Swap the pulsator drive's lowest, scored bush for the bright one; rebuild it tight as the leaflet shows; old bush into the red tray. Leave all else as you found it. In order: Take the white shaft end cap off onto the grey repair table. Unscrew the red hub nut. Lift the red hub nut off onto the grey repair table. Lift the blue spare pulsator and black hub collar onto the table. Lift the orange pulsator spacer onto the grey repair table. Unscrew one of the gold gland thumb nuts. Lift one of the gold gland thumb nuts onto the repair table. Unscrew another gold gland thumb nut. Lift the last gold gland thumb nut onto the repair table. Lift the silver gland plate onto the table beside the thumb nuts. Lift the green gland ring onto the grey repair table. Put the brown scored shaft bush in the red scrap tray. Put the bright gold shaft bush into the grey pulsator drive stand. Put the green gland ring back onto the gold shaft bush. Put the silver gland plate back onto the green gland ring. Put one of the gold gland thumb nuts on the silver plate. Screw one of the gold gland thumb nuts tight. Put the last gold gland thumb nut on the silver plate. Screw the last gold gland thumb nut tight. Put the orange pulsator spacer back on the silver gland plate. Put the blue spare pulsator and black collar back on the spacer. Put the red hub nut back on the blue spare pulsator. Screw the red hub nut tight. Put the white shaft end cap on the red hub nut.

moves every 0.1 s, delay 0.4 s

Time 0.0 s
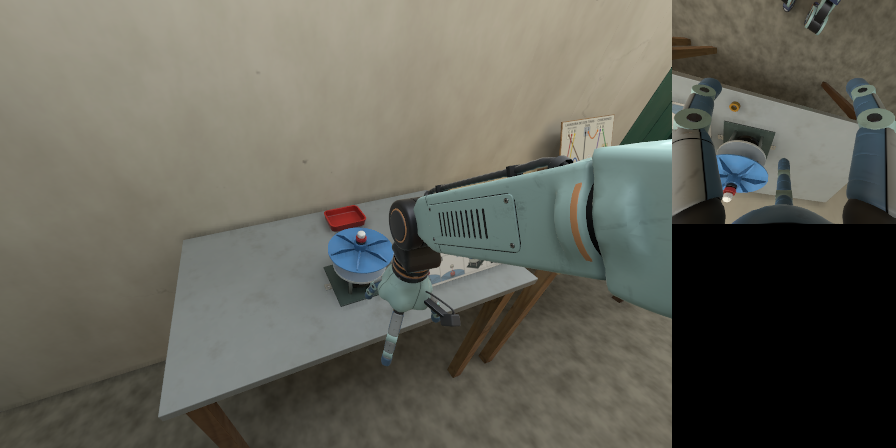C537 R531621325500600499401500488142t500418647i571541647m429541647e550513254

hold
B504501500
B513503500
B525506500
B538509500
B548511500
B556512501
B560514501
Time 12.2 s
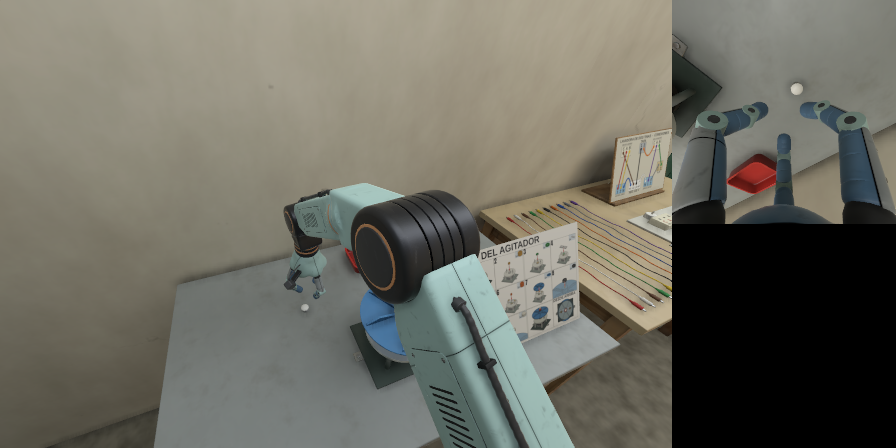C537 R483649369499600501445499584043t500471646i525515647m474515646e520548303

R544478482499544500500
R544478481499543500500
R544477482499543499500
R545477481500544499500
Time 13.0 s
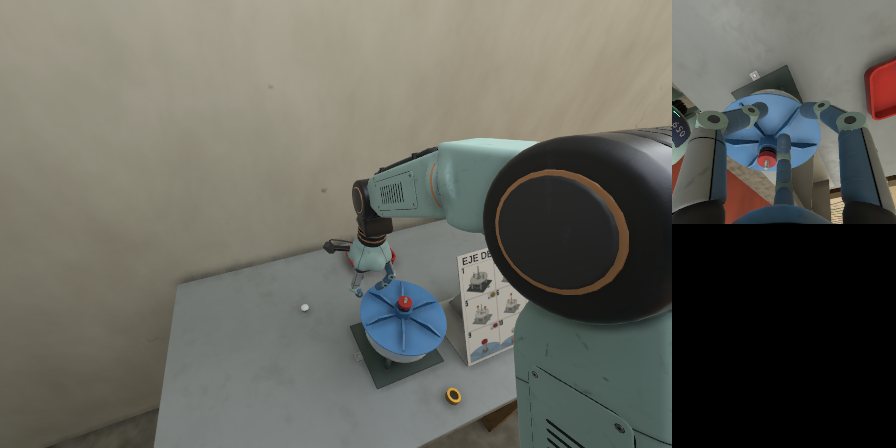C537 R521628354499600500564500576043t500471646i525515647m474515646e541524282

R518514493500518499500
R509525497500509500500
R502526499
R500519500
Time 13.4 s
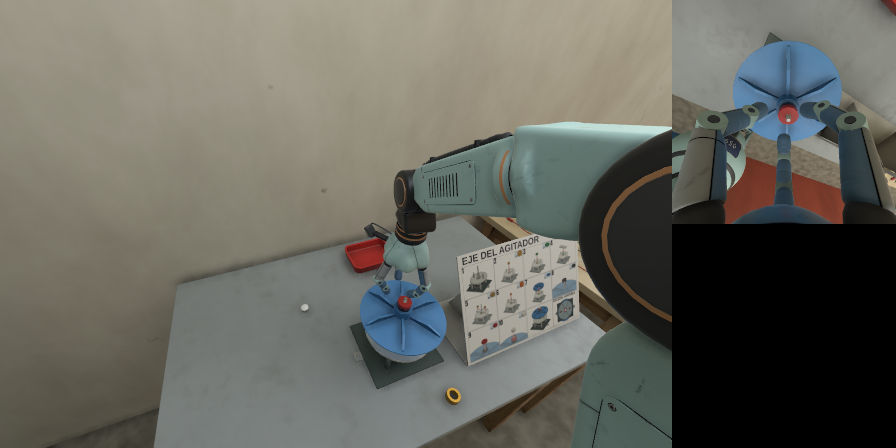C537 R537621347499600500595500530043t500471646i525515647m474515646e547518271

R500510500
R500505500
hold
hold
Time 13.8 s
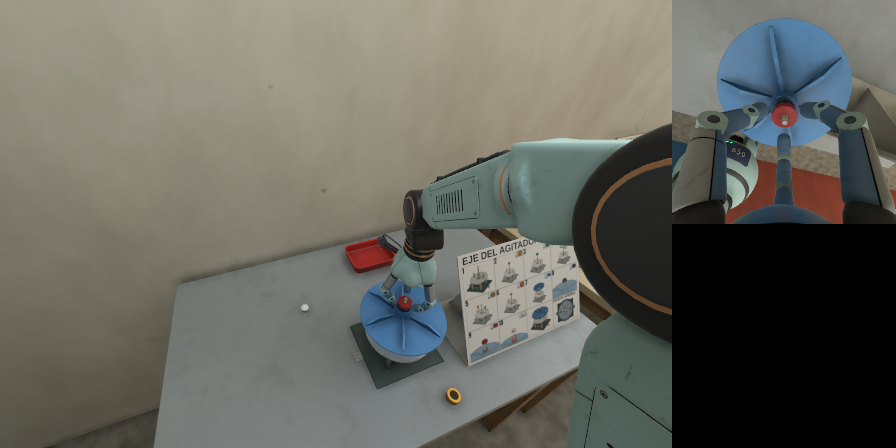C537 R540630345499600500598501518043t500471646i525515647m474515646e548519273

R500500500
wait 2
Rt500504500i496497500m503498500
hold
Rt500504500i496497500m503498500
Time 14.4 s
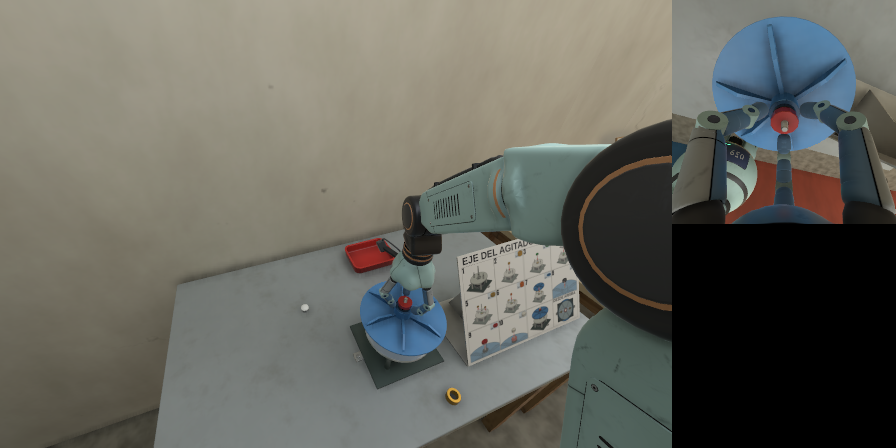C537 R540632345500600500598500518043t500471646i525515647m474515646e548519274

Rt500504500i495497500m504498500
Rt500504500
Rt500504501i495497500m504498501
Rt500504500i500500499m499500500
Rt500502499i496498498m503498499
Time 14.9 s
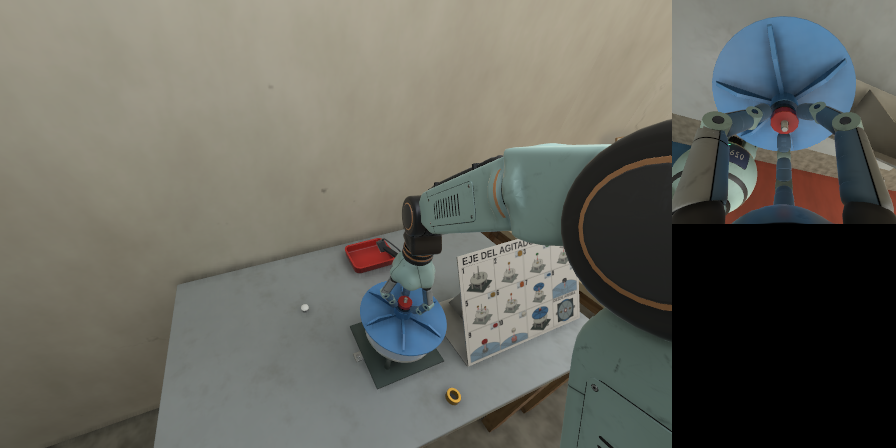C537 R540632345500600500598500518034t500475646i521512647m477513646e548519274

Rt500506497i489494495m510495496
Rt500511495i483490492m516491493
R501500500500487500500t500510495i484491492m514492493
R501500500500464499500t500508497i487494495m511494495
R501500500500447499500i488494495
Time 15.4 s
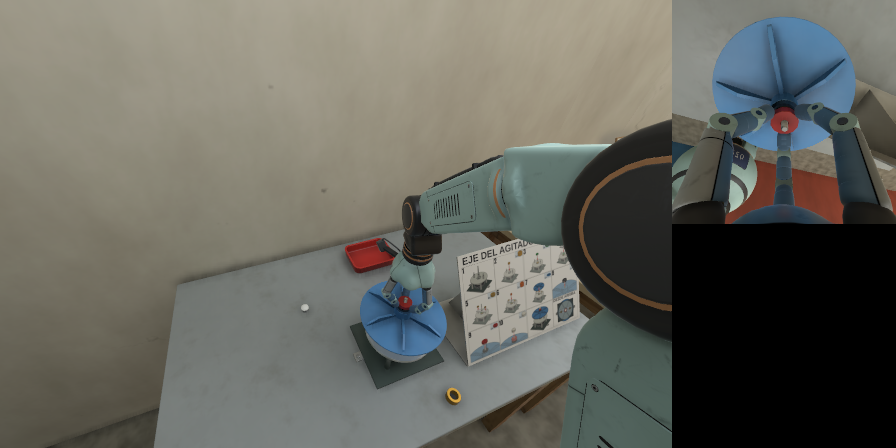C537 R540632345500600500598500518029t500479647i519511647m479512647e548519274

R501500500500442499500t500509496i488494494m513495494
R501500500499441500500t500510495i486493493m514494493
R501500500499441500500t500512494i484492492m516494492
R501500501500442499500m516493492
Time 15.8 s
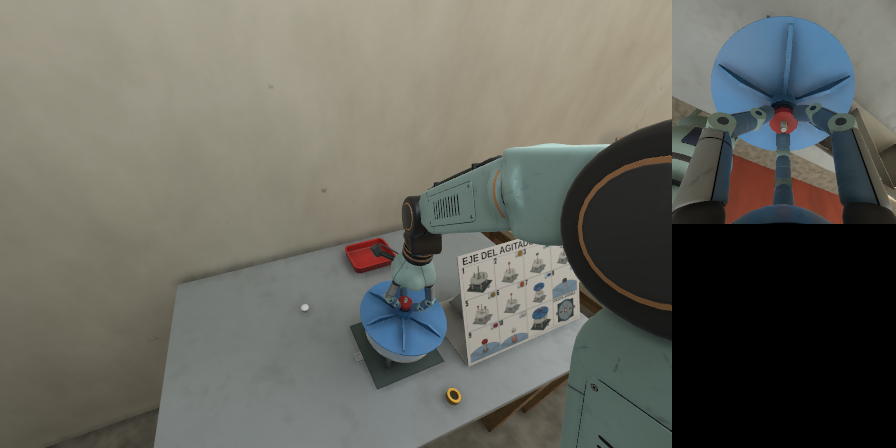C537 R541633345500600500586500551027t500479646i518510647m480510646e548520275

R501499501500441499500
R501499501500441500500
R501500502500441500500
R501499502500441499500
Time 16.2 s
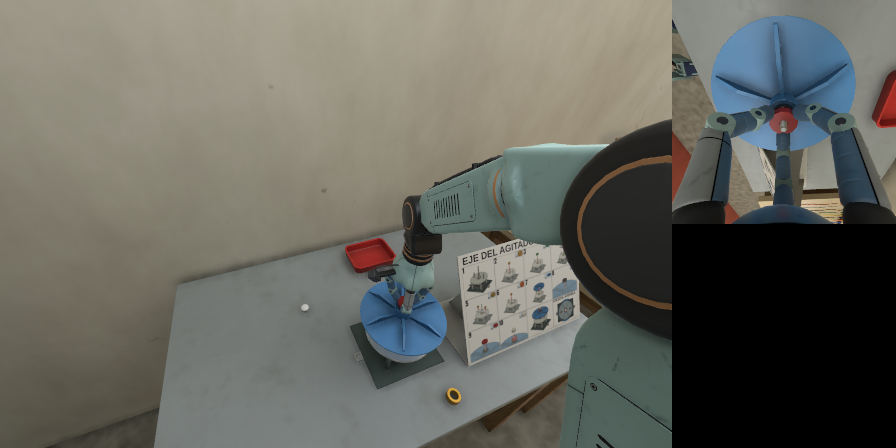C537 R541633345500600500516500599026t500479646i518509646m480510646e548520275

R501499502500441499500
R500500502500441499500
R500499502501441500500
R500499502501441500500
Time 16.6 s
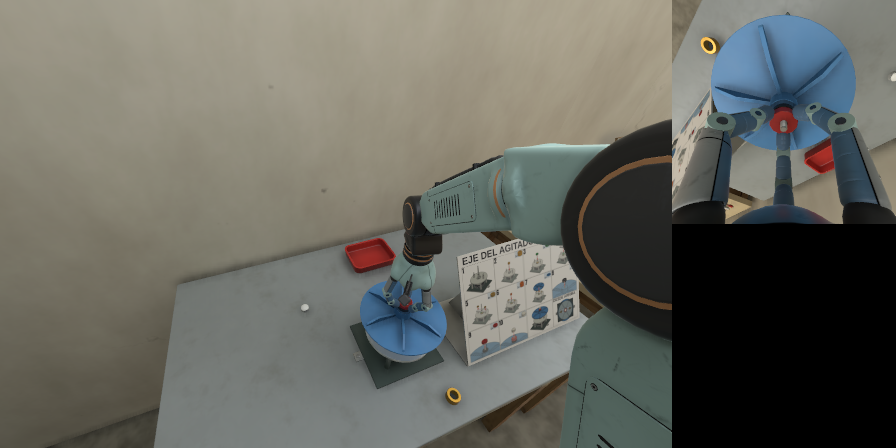C537 R541632345500600500434500575026t500479646i518509646m481510646e548520275

R500499502500441499500
R499499502500441499500
R499500502500441500500
R499499502501441500500
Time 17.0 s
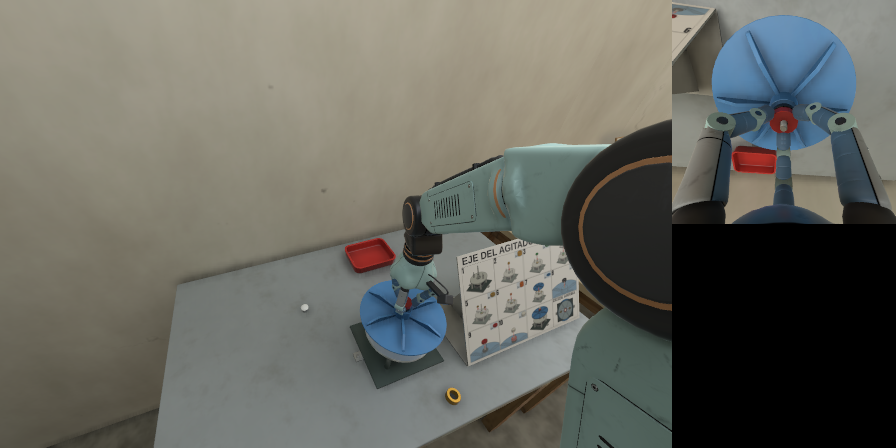C537 R541632345499600500400499496026t500479646i518509646m481511646e548520275

R499499501501441500500
R499499501500454500500
R499499501500477500500
hold
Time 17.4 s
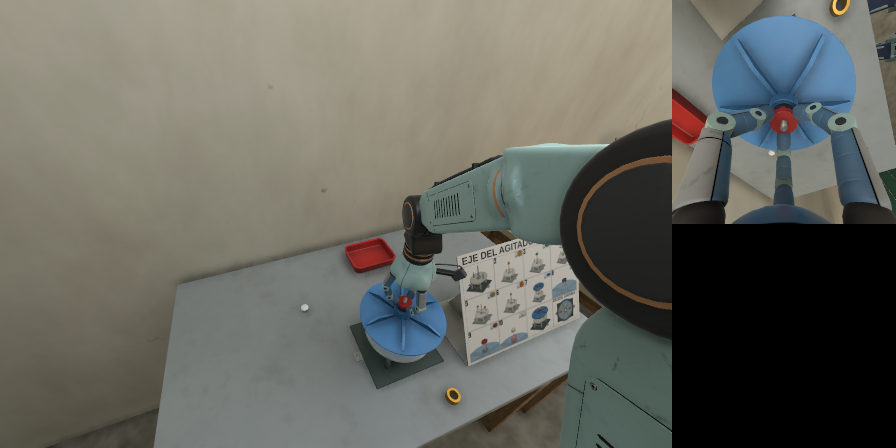C537 R541632345500600499440499420026t500479646i518510646m481511646e548520275

hold
Rt500509497i487494494m512494495
Rt500503499i495498498m504498498
Rt500499500i501500500m499501500
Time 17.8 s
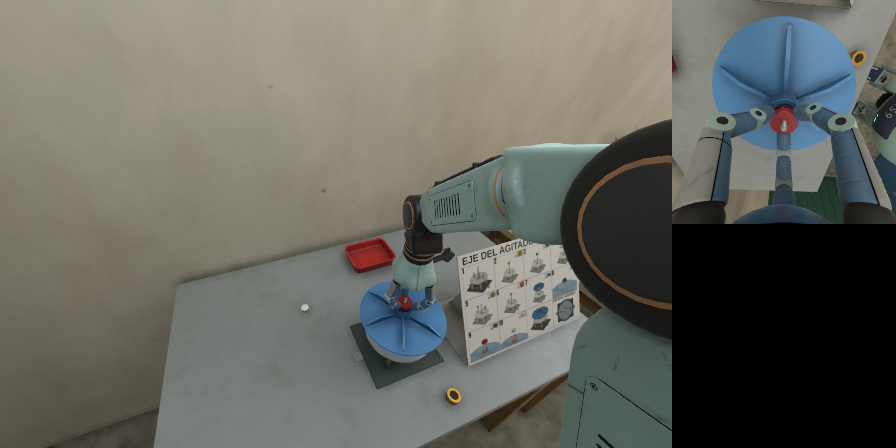C537 R541632345500600499489499401026t500479646i518510646m481511646e548520275

Rt500497500i503501500m497502500
Rt500497500i502501500
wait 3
R500501500500504500500
R499501501500523500500
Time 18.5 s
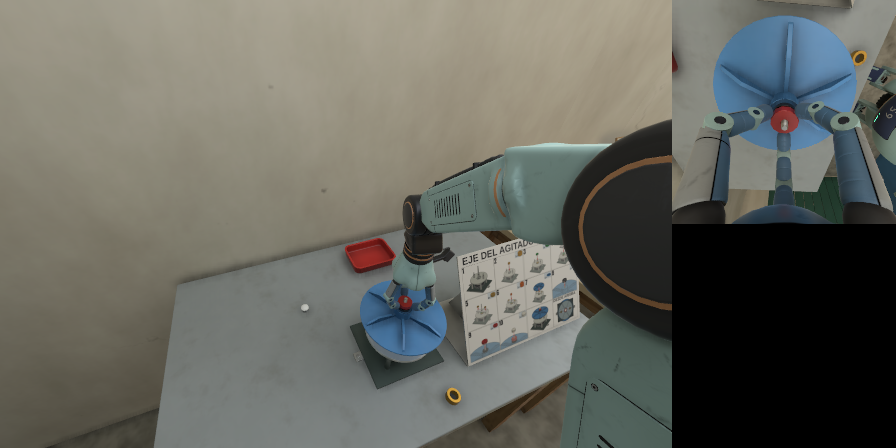C537 R541632345500600500489500401033t500476646i521511647m478512646e548520275

R499500501500544500500
R499500500500554500500
R499500500500556500500i499501499
R500500500500555501500
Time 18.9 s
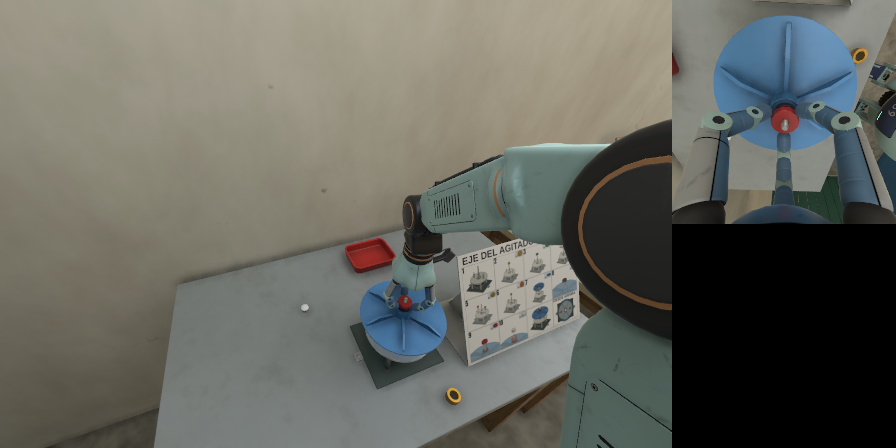C537 R541632346500600500482500402034t500475646i522511647m477513646e548520275

R500500501501556501500
R500500501500556500500i498500500
R500500500500555500500i499499500
R500500500500556500500
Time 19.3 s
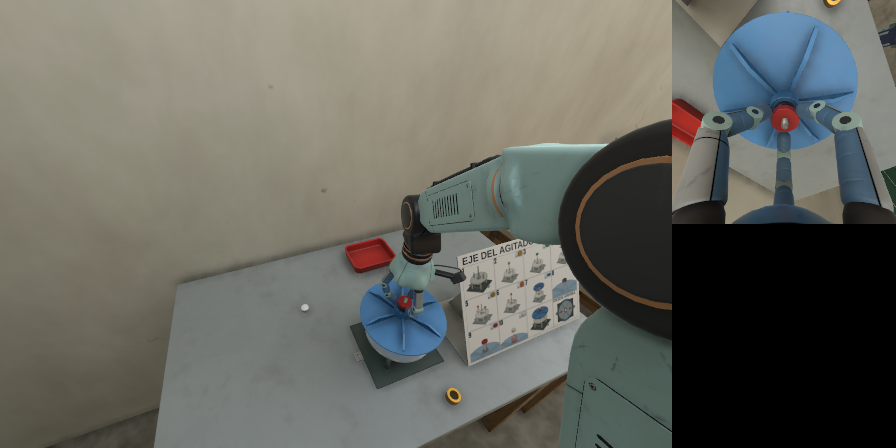C537 R540632346500600500417500444035t500475646i523512647m477513646e548520275

R500500500500556501500t500501499
R500500500500556501500
R500500500500556501500
R499500500500556500500
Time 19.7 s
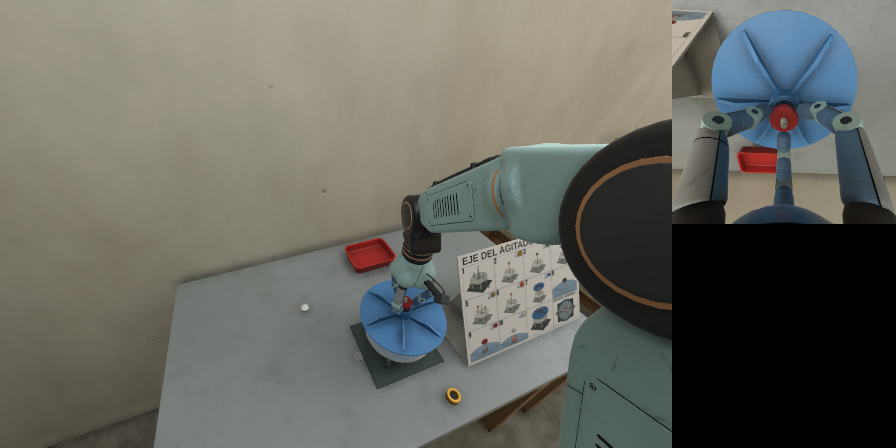C537 R541632346500600500403500523035t500475646i522512647m477513646e548520275

R499500500500555500500t500502500
R500500500501555500500
R500500500501556501500
R500500500500556501500t500502499
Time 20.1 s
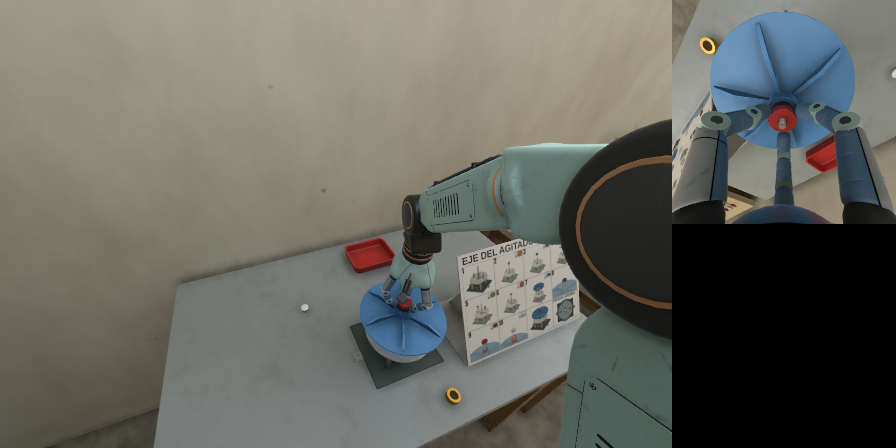C537 R541632346500600500453500588035t500475646i522512647m477513646e548520275

R500500500500555501500
R500500500500555500500
R500500500500555500500m501499500
R500500500500556500500t500499500i502501500
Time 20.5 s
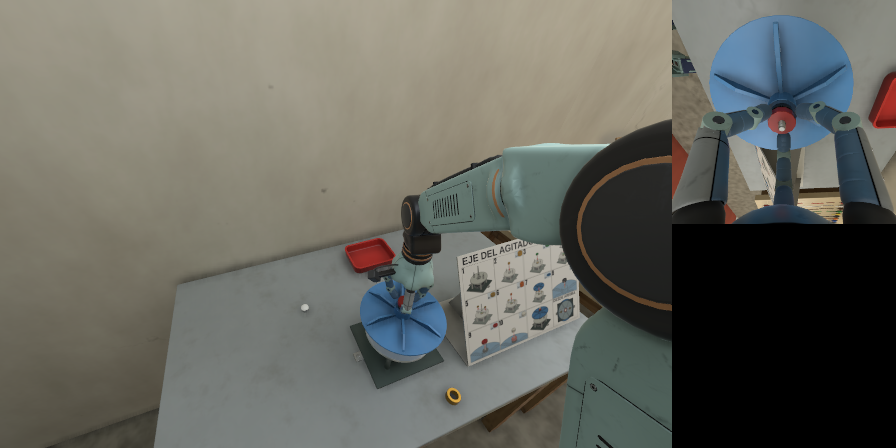C537 R540632346500600500534500594034t500476646i522512647m477513646e548520275

R500500500501556501500t500498501i502502500m500500501
R500500500501556501500m500499500
R500500500500556500500i501501500m500500499
R500500500500556500500m500500499
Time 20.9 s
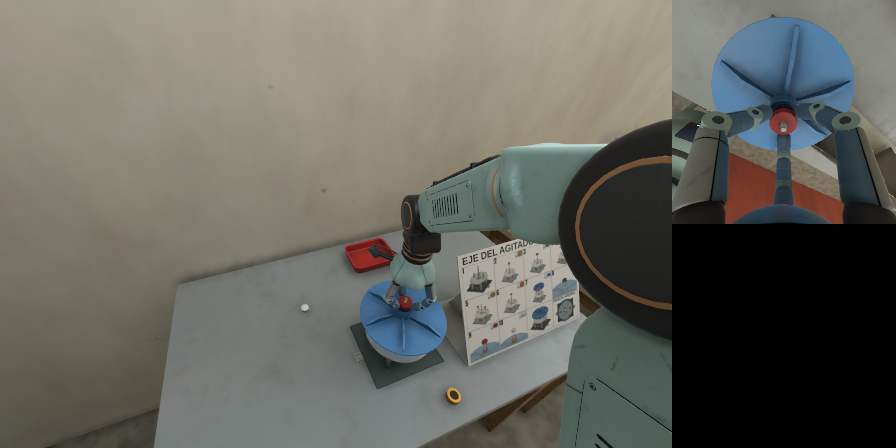C537 R540632346500600500592500539034t500476645i522512647m477513646e548520275

R500500500500556500500
R500500500500555501500
R500500500500552501500t500499500
R500500500500533500500m500501501
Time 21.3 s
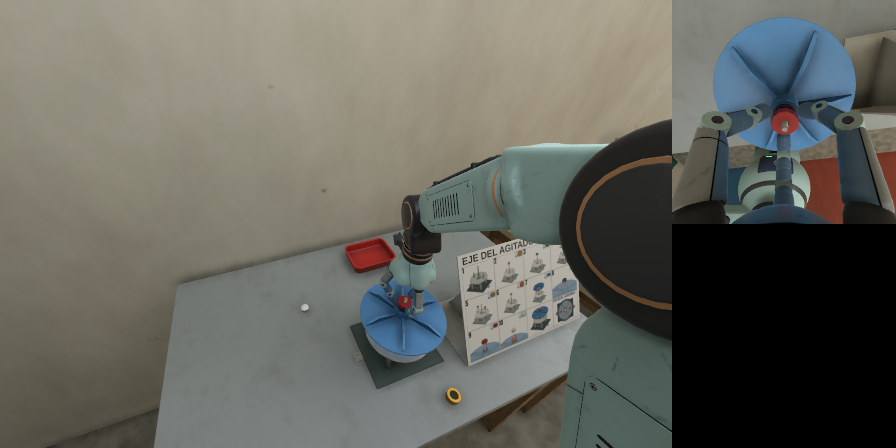C537 R540632346500600500590500457037t500474646i523513647m477513646e548520275

hold
hold
hold
Rt500504500i496498500m505497500
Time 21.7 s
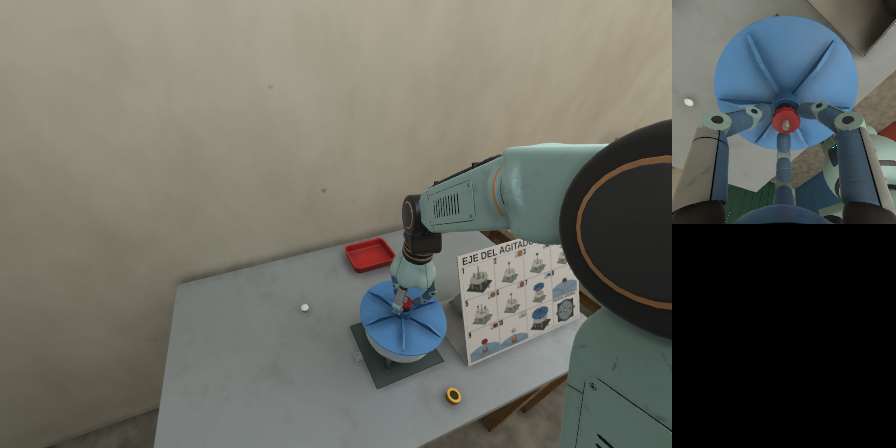C537 R540632346499600500535500406037t500474646i524513647m477513646e548520275

hold
Rt500504501i496498500m505497500
Rt500504501i500500499m500499500
Rt500505500i500500499m500500499
Rt500506500
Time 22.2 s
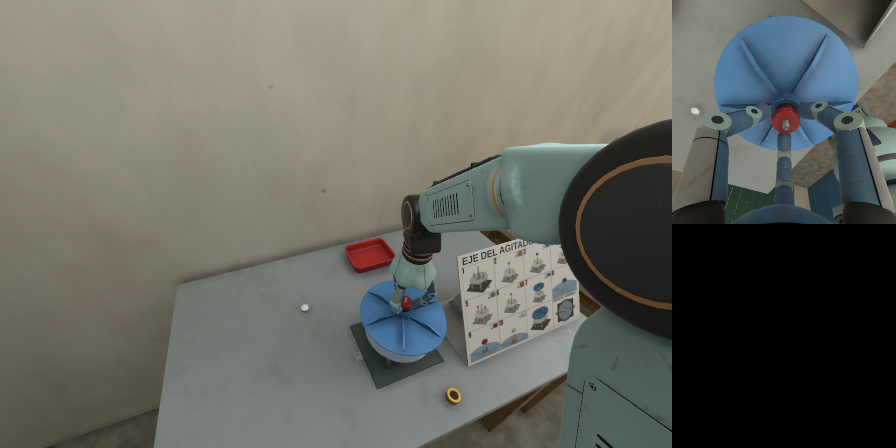C537 R540632346500600500531500405034t500475646i522513647m479513647e548520275

Rt500503499i496498499m506497498
Rt500507496i489494496m513493495
Rt500511494i483490493m518490492
Rt500513494i483490492m518490491
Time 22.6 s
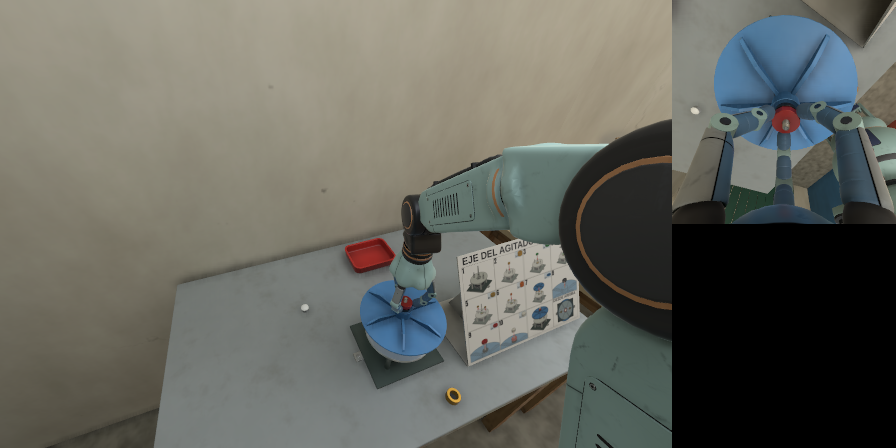C537 R540632346500600500531500405031t500480647i522513646m479512647e548520275

R501500500500487500500
R501499500500463500500m518492491
R501499500500446499500
R502499500500441499500
R502499500500440500500
R502499501500440500500
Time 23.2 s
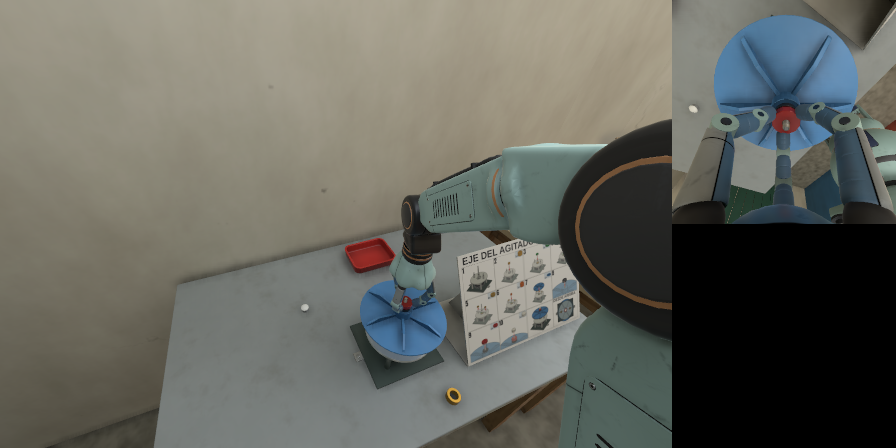C537 R540632346500600500538500408027t500481646i520512646m481510646e548520275

R502499501500439500500
R501500502500439499500t500513494i485490493m519494492
R501500502500439499500
R501499502500439500500
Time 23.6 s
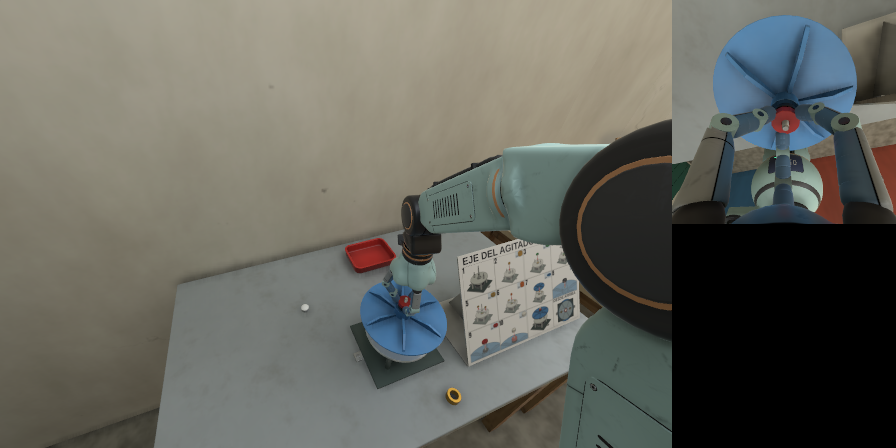C537 R541632345500600500594500467027t500481647i520512646m480509646e548520275

R501499503500440500500m520495491
R501500503500440500500
R500500503500440500500
R500500503501440500500
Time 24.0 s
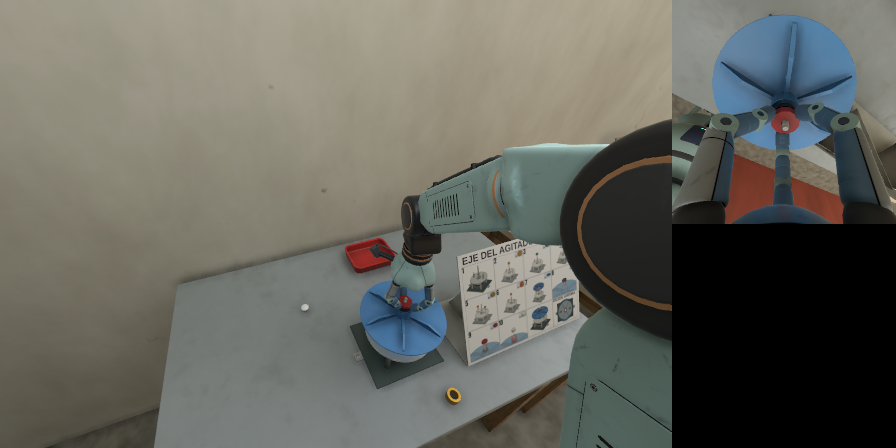C537 R541632345500600500584500554027t500481647i520511646m480509647e548520275

R499500503501440499500
R499499502500439499500
R499499502500440499500i484492492m518495492
R498500502500439500500
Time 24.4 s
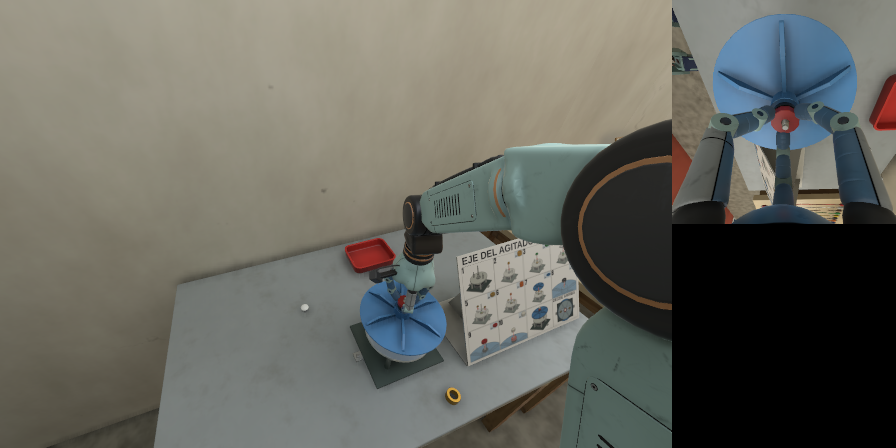C537 R541632345500600499511501599027t500480647i520510646m481510646e548520275

R498500501500439500500
R498500501500440500500
R498499501500440499500
R499499500500439499500
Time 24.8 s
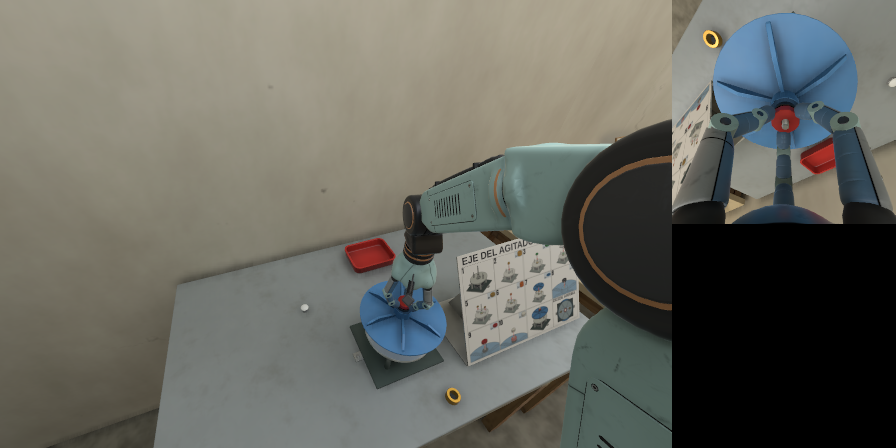C537 R541632345500600500429500570027t500480647i521510646m482510646e548519274

R499500500500439500500i482493491m516494492
R499500499500439500500
R499499499500439500500
R500499499500439499500
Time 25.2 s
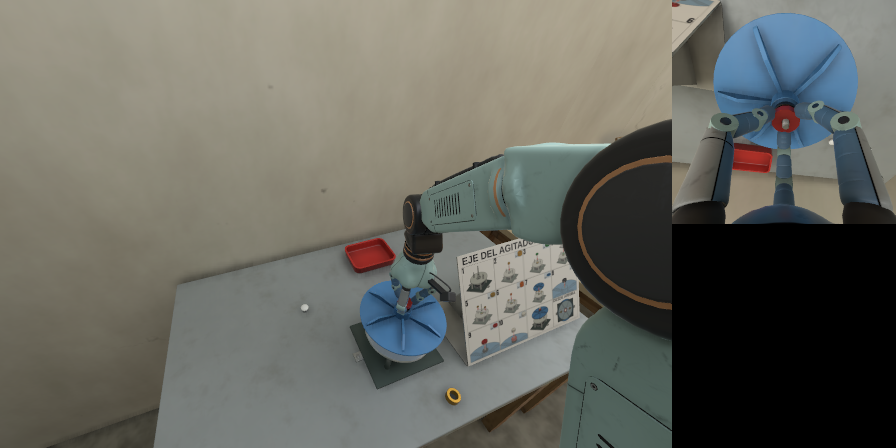C537 R541632346500600500401500489027t500480647i521510646m482510646e548520275

R500500499500454499500
R500500499500478500500
R501499499500494500500
hold
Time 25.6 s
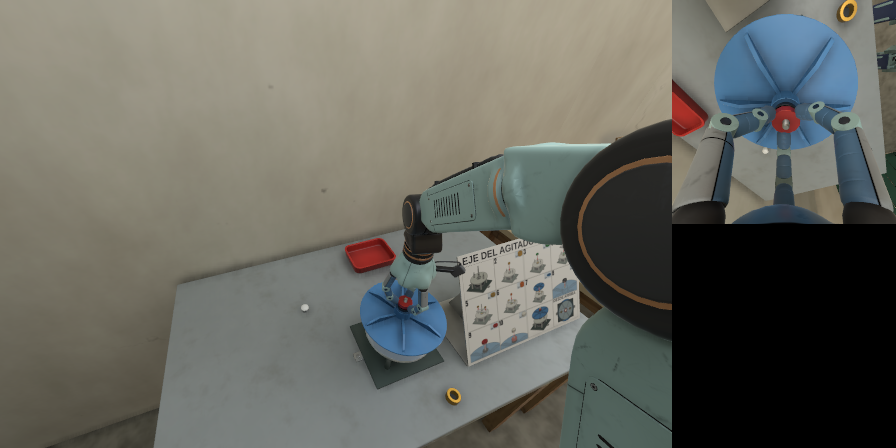C537 R541632346500600500449500414027t500481646i521511646m481510646e548520275

hold
Rt500507497i492495496m509497496
Rt500501500i499500500m501500500
Rt500498500i502501500m498501500
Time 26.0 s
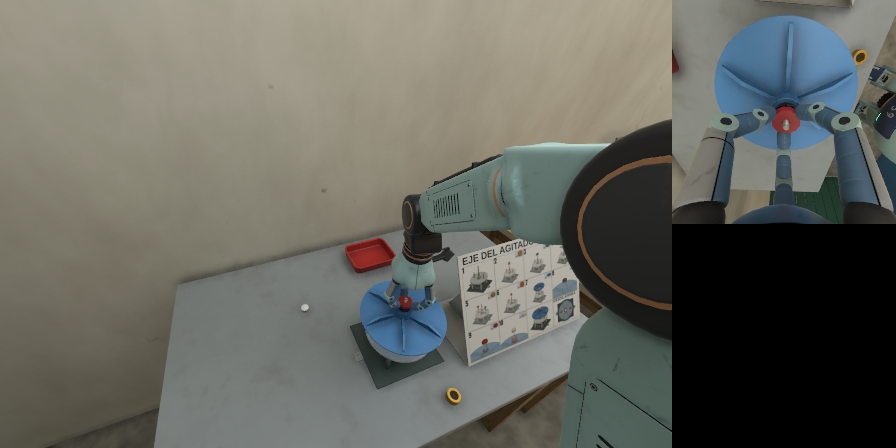C537 R541632346500600500488500401027t500481646i520512646m481511646e548520274

Rt500496500i503502500m497502500
Rt500496500i504502500m497502500
R500500500t500497500i502501500
Rt500497500i499500500
Rt500497500i499499500
R500500500500514500500i499500500
R500500499500537501500
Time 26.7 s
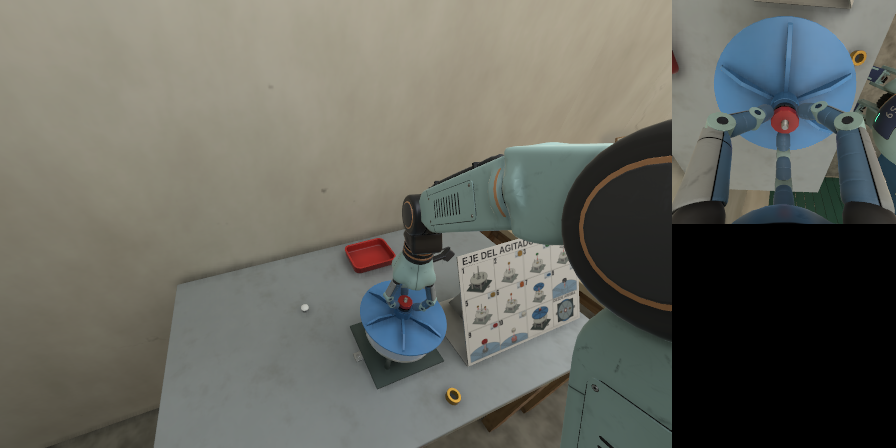C537 R541632346500600500488500401034t500477647i523513646m477512647e548519274

R500500499500553501500m500501500
R501500500500560500500
R500500500500561500500
R500500500501559500500
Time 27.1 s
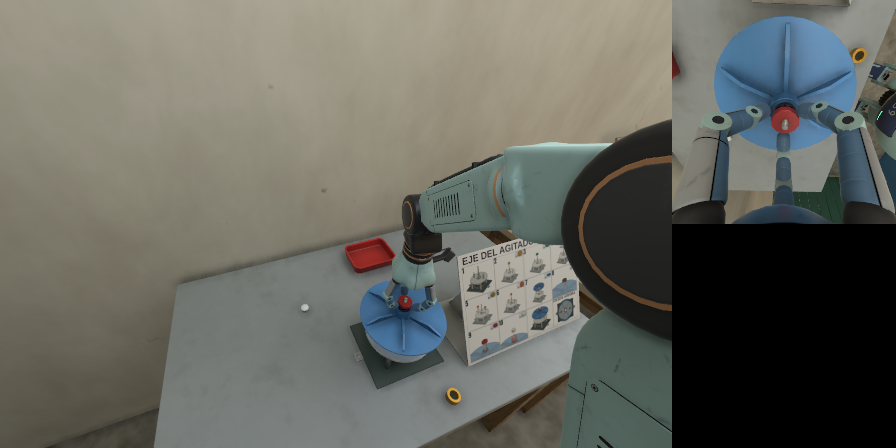C537 R541632346500600500480500402038t500473647i523513646m476513647e548519274

R500500500501559501500
R500500500500560501500
R500500500500560501500
R500500500500560500500
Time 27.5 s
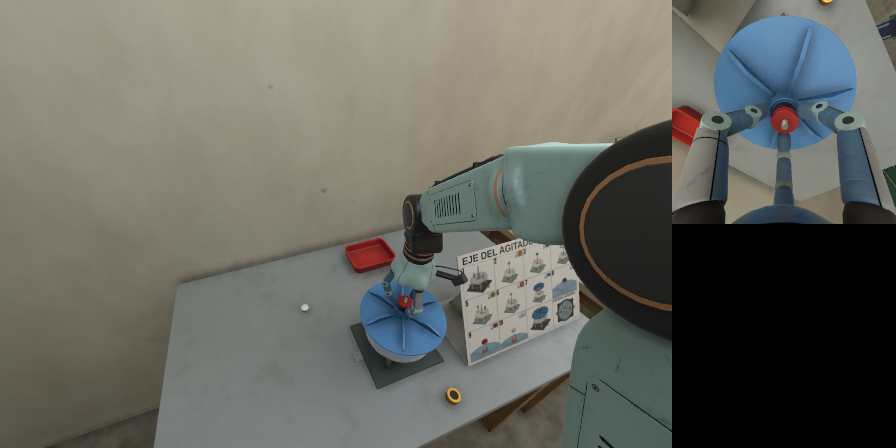C537 R541632345500600500413500450038t500473647i523514646m476514647e548519274

R500500500500559501500
R500500500500559501500
R500500500500561501500
R500500500500560500500
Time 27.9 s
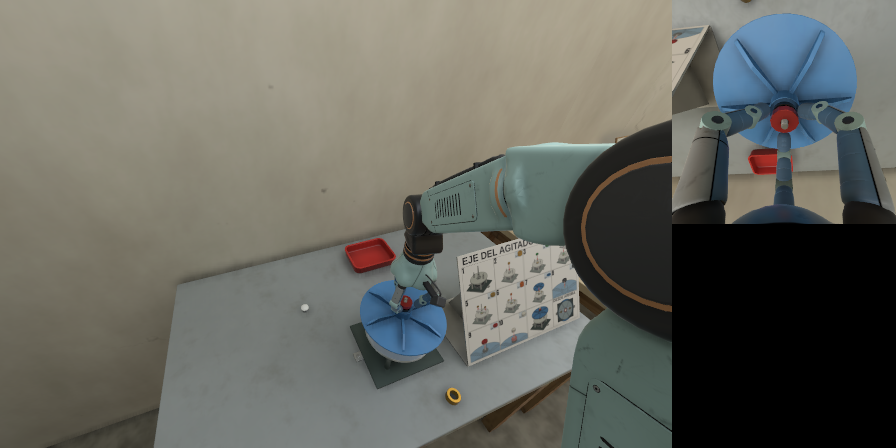C537 R541632345500600500407500537038t500473647i523514646m476514647e548519274

R500500500500560500500
R500500500500559501500
R500500500501560501500
R500500500501560500500
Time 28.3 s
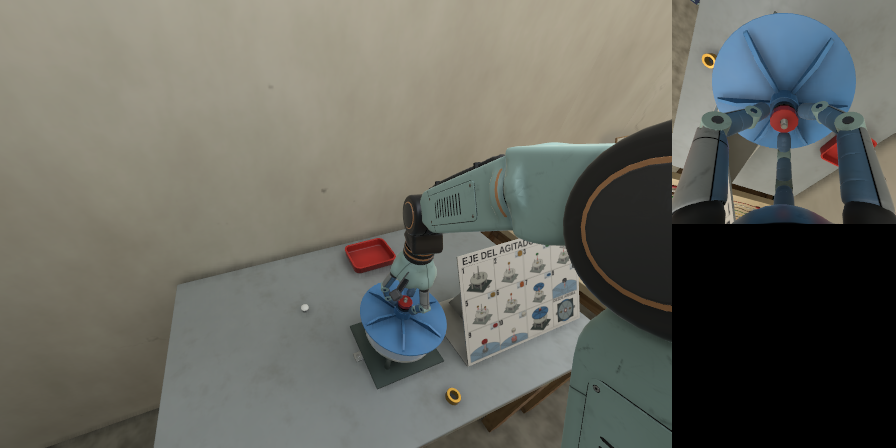C537 R541632345500600500470500595038t500473647i523514646m476514647e548519274

R500500500500560500500
R500500500500560501500
R500500500500560501500
R500500500500561500500
